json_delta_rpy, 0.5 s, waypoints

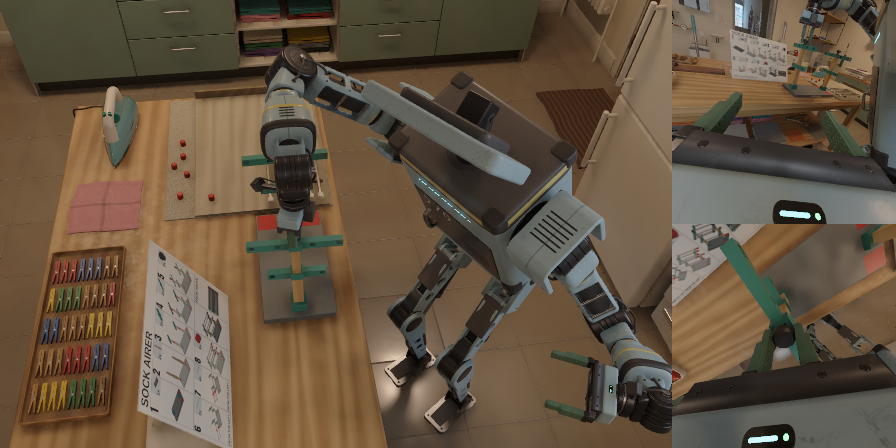R 479 -144 298, -1 -3 -100, -75 -66 3, 29. L 214 422 186, 56 -83 -1, -83 -56 0, 110. Base. Camera 967 618 1384, -41 -51 -76, -79 61 2

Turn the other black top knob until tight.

{"right": {"position": {"x": 0.1, "y": -0.6, "z": -0.7}, "rotation": {"roll": -0.1, "pitch": 0.0, "yaw": -3.0}, "grip": 0.00}, "left": {"position": {"x": -0.1, "y": 0.6, "z": 0.6}}, "base": {"forward": -0.1, "left": -0.2, "turn_left": 0.0}}
